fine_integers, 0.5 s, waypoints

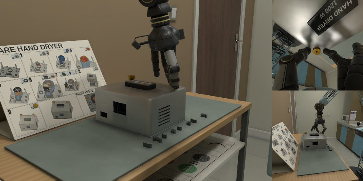R 623 -69 153, -12 -19 -98, 81 -58 1, 39, tips 0 -34 176, 30 114 165, 0 28 178, -30 113 166. Camera 14 625 339, 73 -64 -24, -66 -75 -1
62291,-6884,15276,26803,13775,-2885,3919,0,-3421,17619,3034,11372,16531,0,2828,17823,-3034,11323,16585

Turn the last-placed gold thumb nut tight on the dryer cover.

62232,-6946,18033,26804,13776,-2883,3706,0,-3208,17618,3034,12394,15729,0,2883,17819,-3034,12498,15709
